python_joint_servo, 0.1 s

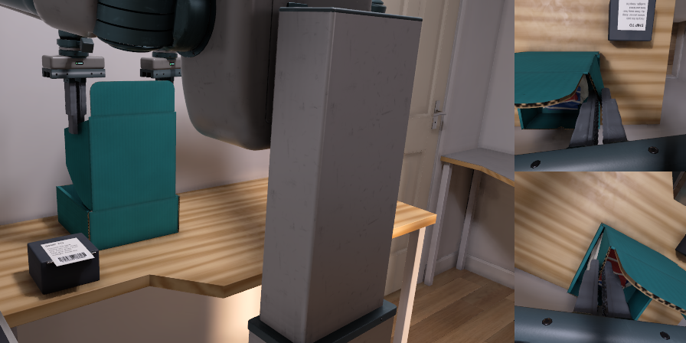R joints 100 28 -105 111 -86 78 -115, 548 -95 301, 0 -1 -100, -28 96 -1, 6. L joints 102 32 -108 110 -84 76 -99, 561 134 302, 0 0 -100, -9 100 0, 6. Torso joints 886. Base. Camera -571 583 547, 71 -65 -27, -66 -75 6
right.servo_j([1.745, 0.492, -1.827, 1.936, -1.493, 1.360, -2.004])
right.gripper.move(0.006)
left.servo_j([1.785, 0.563, -1.886, 1.926, -1.471, 1.325, -1.724])
left.gripper.move(0.006)
torso.move(0.886)
base.move(0.000, 0.000, 0.000)

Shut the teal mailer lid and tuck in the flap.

right.servo_j([1.742, 0.478, -1.817, 1.937, -1.493, 1.358, -2.189])
right.gripper.move(0.008)
left.servo_j([1.786, 0.564, -1.885, 1.927, -1.470, 1.324, -1.724])
left.gripper.move(0.008)
